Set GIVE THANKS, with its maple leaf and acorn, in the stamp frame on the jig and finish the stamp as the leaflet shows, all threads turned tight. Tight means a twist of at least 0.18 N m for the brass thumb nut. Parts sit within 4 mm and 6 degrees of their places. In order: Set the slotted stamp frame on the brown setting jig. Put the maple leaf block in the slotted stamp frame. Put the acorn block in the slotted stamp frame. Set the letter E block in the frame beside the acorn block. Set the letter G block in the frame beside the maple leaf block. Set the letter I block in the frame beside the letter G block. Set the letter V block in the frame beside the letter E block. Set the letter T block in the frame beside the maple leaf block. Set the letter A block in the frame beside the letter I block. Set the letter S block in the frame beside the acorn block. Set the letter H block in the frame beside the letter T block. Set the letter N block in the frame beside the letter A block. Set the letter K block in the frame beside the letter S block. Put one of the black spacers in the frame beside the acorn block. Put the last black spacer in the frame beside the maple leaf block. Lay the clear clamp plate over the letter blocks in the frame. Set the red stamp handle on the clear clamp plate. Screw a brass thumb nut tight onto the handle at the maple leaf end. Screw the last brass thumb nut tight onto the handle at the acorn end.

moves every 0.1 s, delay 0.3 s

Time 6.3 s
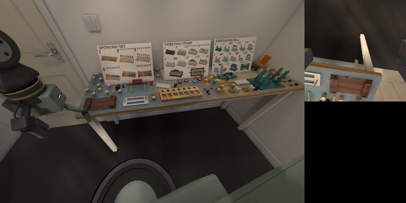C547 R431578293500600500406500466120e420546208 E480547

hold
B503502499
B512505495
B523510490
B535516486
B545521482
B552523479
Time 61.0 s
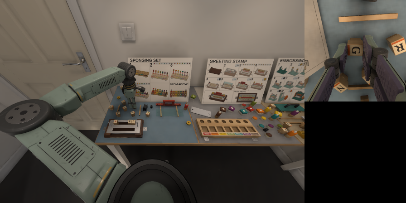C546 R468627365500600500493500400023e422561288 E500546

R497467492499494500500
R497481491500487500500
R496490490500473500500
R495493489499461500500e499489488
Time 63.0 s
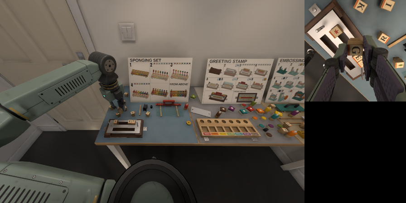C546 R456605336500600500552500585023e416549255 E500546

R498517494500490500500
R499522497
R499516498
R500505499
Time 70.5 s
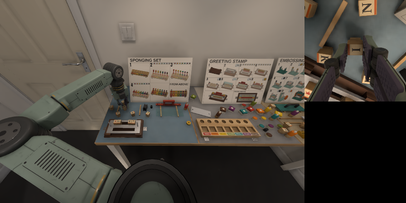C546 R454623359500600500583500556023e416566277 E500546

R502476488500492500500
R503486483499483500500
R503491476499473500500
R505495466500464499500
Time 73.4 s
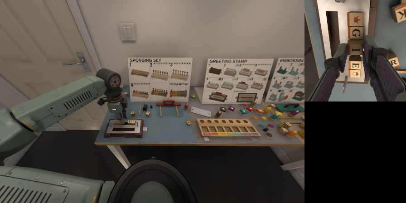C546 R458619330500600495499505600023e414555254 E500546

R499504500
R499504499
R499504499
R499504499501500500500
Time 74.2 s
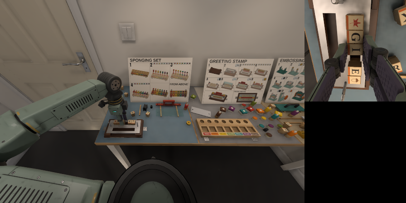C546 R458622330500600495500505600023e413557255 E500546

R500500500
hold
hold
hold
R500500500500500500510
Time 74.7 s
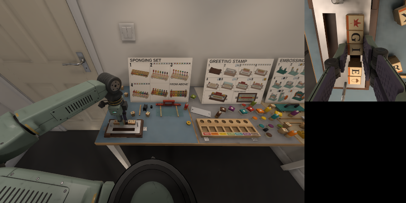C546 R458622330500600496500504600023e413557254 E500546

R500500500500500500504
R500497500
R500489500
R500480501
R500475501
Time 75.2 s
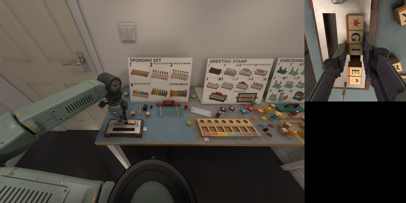C546 R458622330500600496500504600027e413557254 E500546

R500475501501500500500
R500482501503500500500
R500491501504500500500
hold
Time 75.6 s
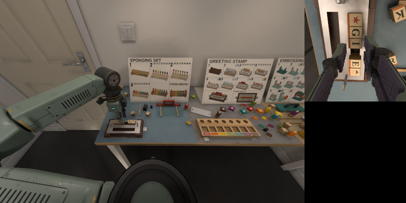C546 R458615330500600496500504600027e414554254 E500546

R500499500
hold
hold
B500499500
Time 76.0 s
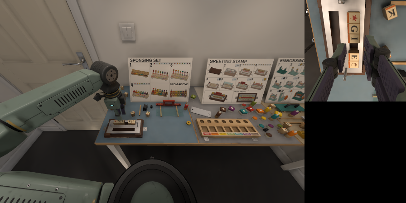C546 R458610330500600500500500600027e415552251 E500546

B501496500
B502491500
B503485500
B504479500
B504474500
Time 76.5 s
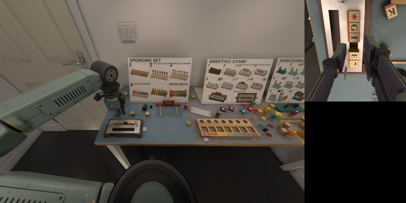C546 R458610330500600500500500600027e414552251 E500546

B505470501
B506467501
B507463500
B508460500
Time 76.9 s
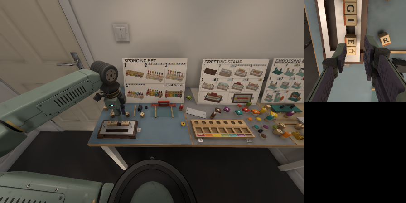C546 R458610330500600500500500600027e413552251 E500546

B508459500
B508457501
B508457501
B508457500
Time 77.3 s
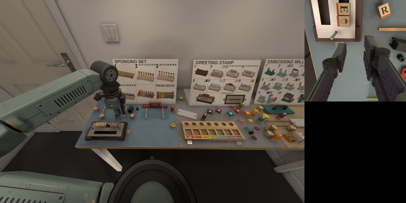C546 R458610330500600500500500600027e412552251 E500546

B508459500
B507459500
B507462501
B506465500
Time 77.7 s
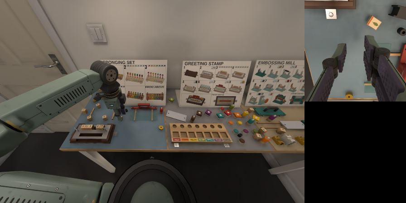C546 R458610330500600500500500600027e412552251 E500546

B506470500
B505473500
B504477501
B503483500
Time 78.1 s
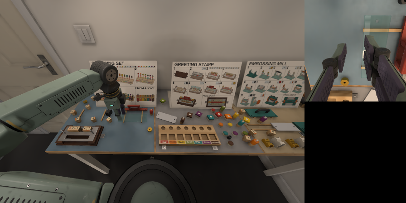C546 R458610330500600500500500600027e413552251 E500546

R499500500 B502489500
B501495500
hold
hold
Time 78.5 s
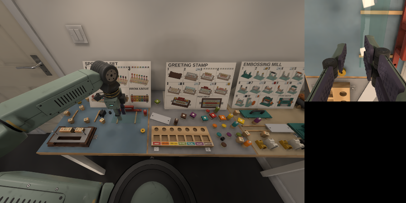C546 R458610330500600500500500600027e414552251 E500546

hold
hold
R512500499500509500508
R525500498500519500500
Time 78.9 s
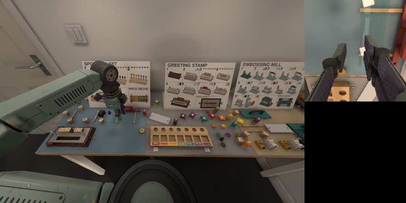C546 R458610330500600500500500600027e415552251 E500546

R539500497500530500500
R550500496500538500500
R559500495500545500500
R563501495500549500500e510508552
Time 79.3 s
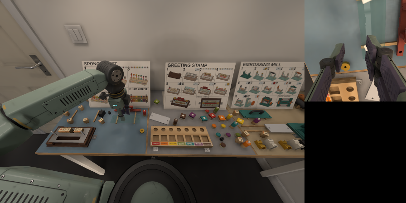C546 R465610330500600500518500598035e415552254 E500546

R566501495499551499500
R568500494499552499500
R567500494500551499500
R566500494500550499500
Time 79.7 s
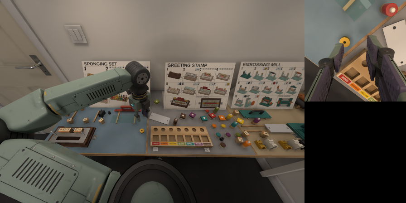C546 R490610328499600500576501565035e417554271 E500546

R567500495500551499500
R566501495500551499500e551510559
R566501495500551499500
R565500495500550499500
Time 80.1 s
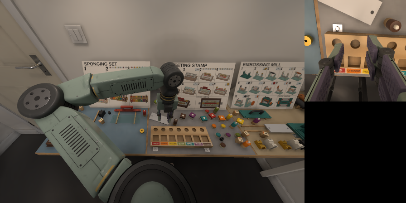C546 R519610326499600500600501496035e430555298 E500546

R567500495500551499500
R566500495500551499500
R566500495500551499500
R565500495500550499500
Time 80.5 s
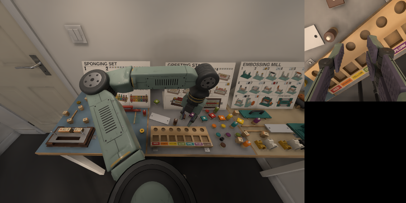C546 R547610324499600500569500428035e454558322 E500546

R566500495500550499500
R566501496500550499500
R565501496501550499500
R567500496501552498500
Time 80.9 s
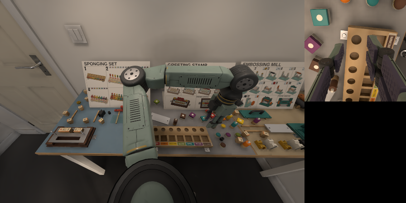C546 R575610321499600499501499400035e483561334 E500546

R567500496500552498500
R567500496500552499500
R566501496501551499500
R567500496501551498500
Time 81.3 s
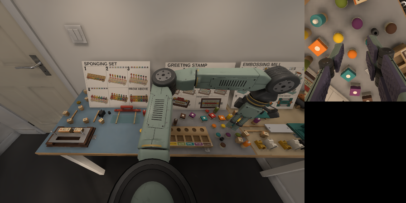C546 R603610319499600499432499426035e512564335 E500546

R564500497500549498500
R560501497500547499500
R548504498501539499500
R536508499501530498500
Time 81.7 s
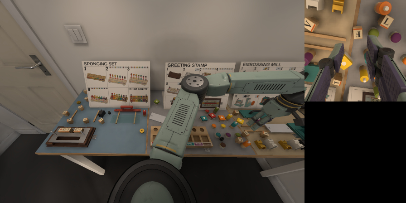C546 R631610317499600499400499493035e540565327 E500546

R521517502501517498500
R510523503
R503517503501500499500
R501507502
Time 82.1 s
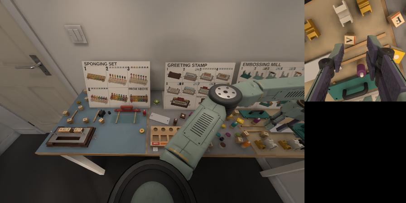C546 R650613315499600499410499544035e561566313 E500546

hold
hold
hold
hold
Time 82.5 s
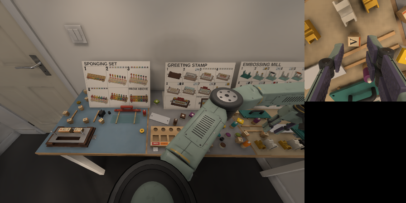C546 R652619316500600500411500546035e563570312 E500546

R500508499
R500516497
R500520498
R500517499
R500511500
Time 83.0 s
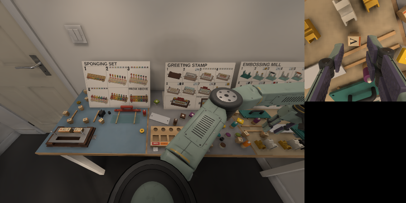C546 R652620316500600500411500546035e562570313 E500546

hold
hold
hold
R500500500500501500483
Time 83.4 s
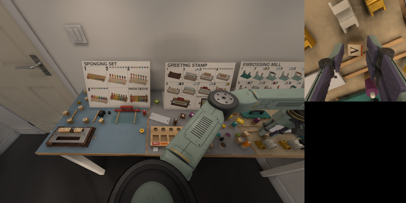C546 R652627315500600500411500546035e562574313 E500546

hold
hold
hold
hold
hold
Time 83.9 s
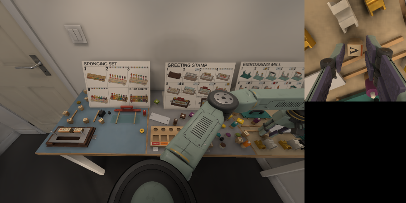C546 R652627315500600500411500547029e562574313 E500546

R500492500
R500479500
R497463500
R493452500
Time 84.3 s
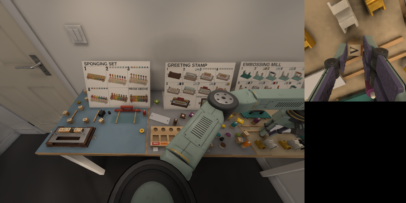C546 R652627315500600500411500546023e562574313 E500546

R479456500500496500500
R461470500500490500500e464491527
R446486502500486500500e449490535
R439495502499485501500e442487533
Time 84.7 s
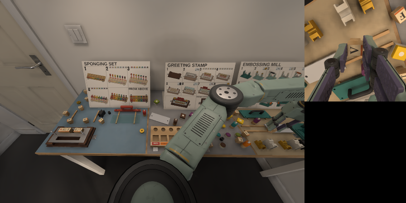C546 R649610315500600500411500546023e561566313 E500546

R436500501498485501500e440491529
R435501500498485501500
R434501501499485501500
R435501501499485502500
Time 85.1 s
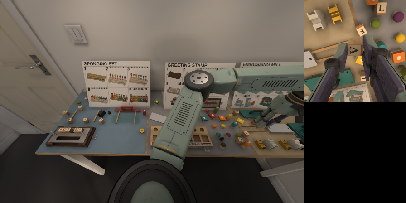C546 R627604315501600501404501528023e542561325 E500546

R435501500499485502500
R435501500499485501500
R436500501499485501500
R434501501498485501500
